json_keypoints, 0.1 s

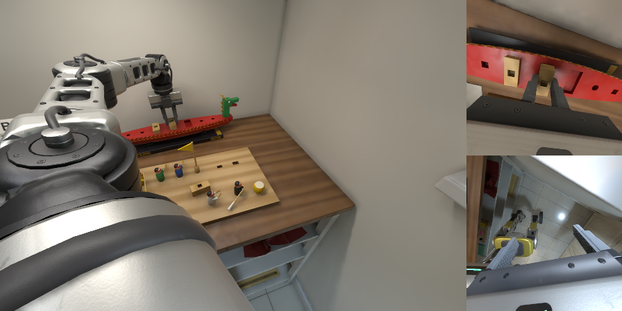R 280 -210 404, 0 0 -100, 30 -95 0, 110. L 294 718 100, 0 -1 -100, 96 -29 0, 25. Base. Head 52 42. Camera 92 66 480, 46 59 -66, 78 -62 0
{"right": {"points": [279.7, -209.9, 524.4, 260.4, -148.1, 404.3, 299.1, -272.2, 404.5]}, "left": {"points": [294.2, 718.5, 220.1, 315.7, 711.3, 100.2, 272.7, 724.4, 100.1]}, "base": [0.0, 0.0, 0.000], "head": [0.900, 0.726]}

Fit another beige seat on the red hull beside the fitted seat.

{"right": {"points": [279.6, -210.0, 524.4, 260.3, -148.2, 404.3, 299.0, -272.2, 404.6]}, "left": {"points": [294.1, 718.5, 215.1, 303.8, 714.9, 95.1, 284.6, 720.7, 95.1]}}
